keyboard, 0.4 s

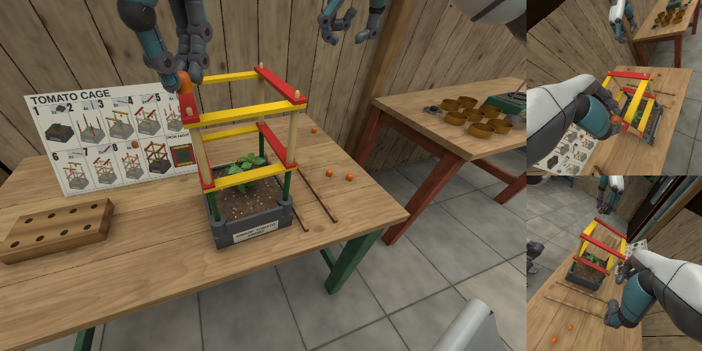R 182 100 533, 0 100 0, -98 0 -22, 23, tips 24 28 134, 25 89 135, 9 55 92. L -104 79 274, -1 100 -4, -31 -4 -95, 13, tips 22 -40 153, 33 -73 154, 9 -73 154. Base. Head -32 43. Camera 494, 0 68 73, 100 0 0

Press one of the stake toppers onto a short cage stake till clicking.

R> x1 L> f15 x13
